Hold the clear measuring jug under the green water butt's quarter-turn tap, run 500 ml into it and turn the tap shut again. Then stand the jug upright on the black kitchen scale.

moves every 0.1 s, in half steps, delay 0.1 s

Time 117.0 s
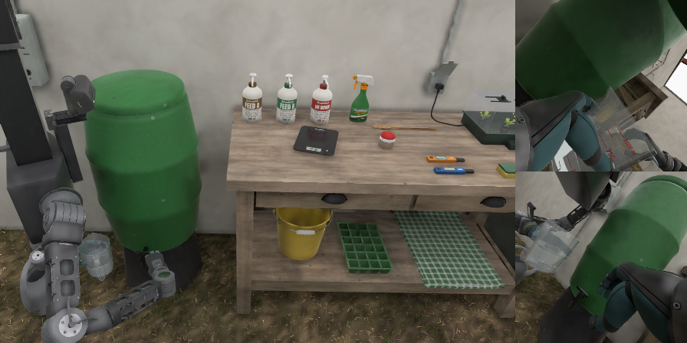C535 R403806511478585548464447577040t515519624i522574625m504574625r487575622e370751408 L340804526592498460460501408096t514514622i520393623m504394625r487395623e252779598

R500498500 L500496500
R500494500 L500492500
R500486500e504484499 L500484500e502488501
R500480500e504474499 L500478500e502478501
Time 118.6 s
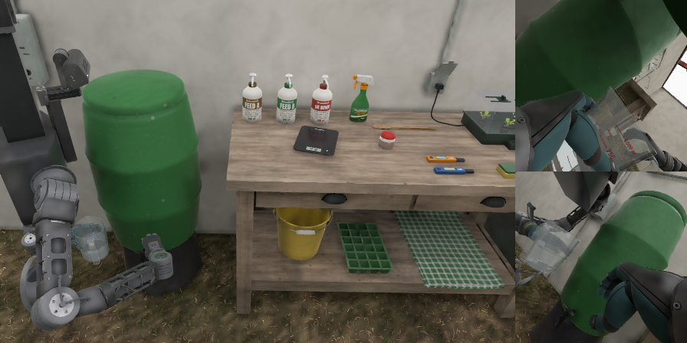C535 R403781512478585548464447577040t515519624i522574625m504574625r487575622e371726407 L340779526592499460460501408096t515514622i520393623m504394625r487395623e252755598

R500458500e500458500 L500456500e500458500
R500456500e500456500 L500454500e500458500
R500458500e500458500 L500454500e500458500
R500460500e500460500 L500458500e500458500
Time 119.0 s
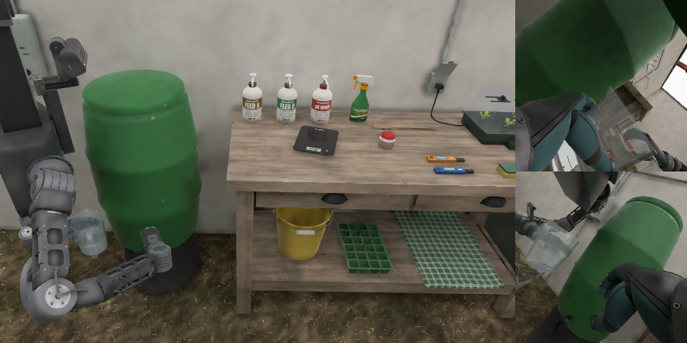C535 R403772512478585548464447577040t515519624i522574625m504574625r487575622e371717407 L340770527592498460460501408096t515514622i520393623m504394625r487395623e252746598

R500460500e500460500 L500458500e501458498
R500460500e500458500 L500458500e501458498
R500456500e500456500 L500454500e500458500
R500456500e500458500 L500454500e500458500
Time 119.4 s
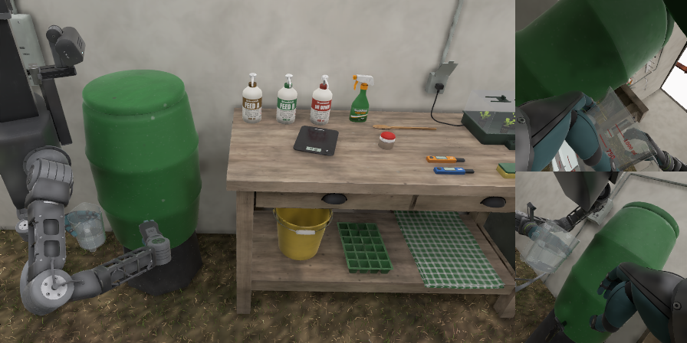C535 R403764512478585548464447577040t515519624i522574625m504574625r487575622e371709407 L340761526592498460460501408096t515514622i520393623m504394625r487395623e251737598

R500458500e500458500 L500454500e500458500
R500460500e500458500 L500456500e501458498
R500458500e500458500 L500458500e501458498
R500458500e500458500 L502458501e503458499
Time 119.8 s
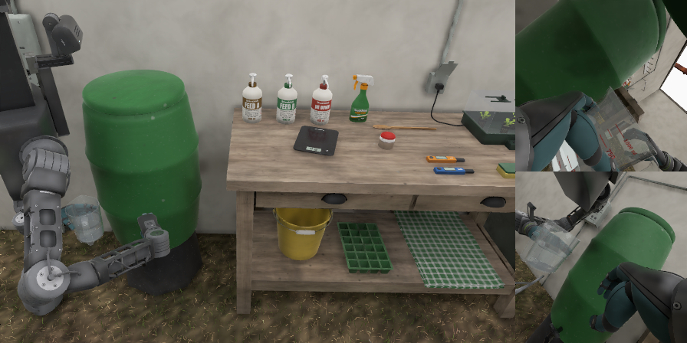C535 R403755512478585548464447577040t515519624i522574625m504574625r487575622e371700407 L340752526592499460460501408096t515514622i520393623m504394625r487395623e251728598

R500456500e500458500 L502454501e500458500
R502456501e500458500 L500454500i501526505m500511501r500508502e500458500
R500458500e500458500 L500456500e500458500
R500460500e500458500 L500458500e501458498
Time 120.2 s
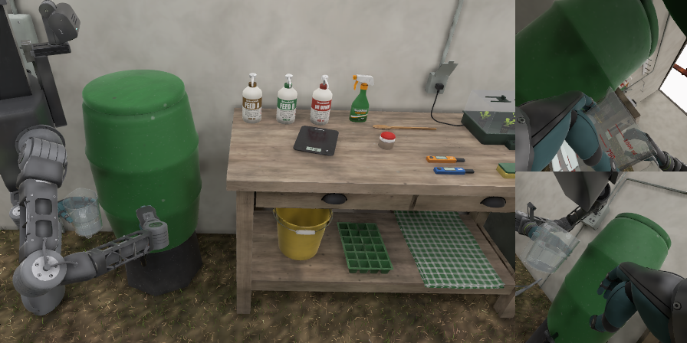C535 R403746512478585548464447577040t515519624i522574625m504574625r487575622e371691407 L340743527592498460460501408096t515514622i520393623m503394625r487395623e251720598

R500458500e500458500 L501456498e501458498
R502458501e500458500 L501456498e501458498
R501458498e500458500 L500456500e500458500
R500458500e500458500 L500456500e500458500
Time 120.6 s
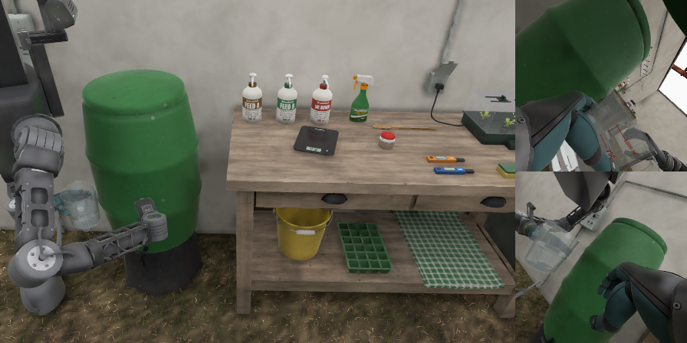C535 R403737512478585548464447577040t515519624i522574625m504574625r487575622e371682407 L340735526592498460460501408096t514514622i520393623m503394625r486395623e252711598

R500458500e500458500 L500454500e500458500
R500458500e500458500 L500454500e500458500
R500460500e500458500 L500458500e500458500
R500458500e500458500 L500456500e500458500
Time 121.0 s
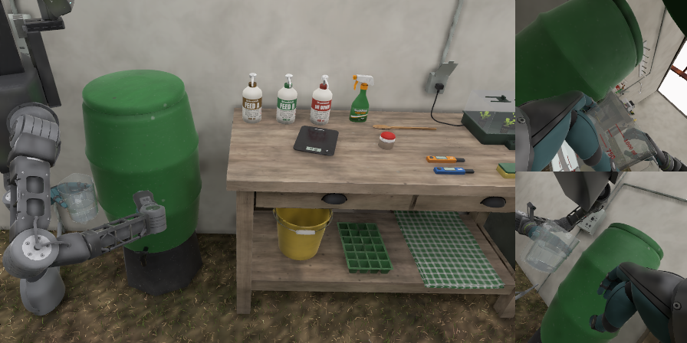C535 R403728512478585548464447577040t515519624i522574625m504574625r487575622e371673407 L340726526592498460460501408096t514514622i520393623m503394625r486395623e252702598

R500458500e500458500 L500456500e500458500
R500458500e500458500 L500456500e500458500
R500460500e500458500 L500458500e500458500
R500458500e500458500 L502456501e500458500
